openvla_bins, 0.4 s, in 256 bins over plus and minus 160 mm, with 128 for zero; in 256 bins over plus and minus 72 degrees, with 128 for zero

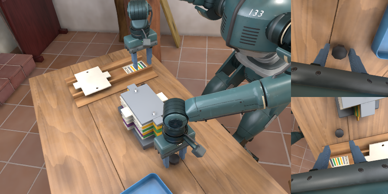R -12 -130 912, 5 73 68, -88 36 -32, 48. L 89 193 738, 7 73 68, -88 37 -31, 48. Base. Camera 671, -7 -73 -68

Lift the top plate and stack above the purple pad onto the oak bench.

128 128 128 128 128 128 112 128 123 123 128 128 128 111 128 128 128
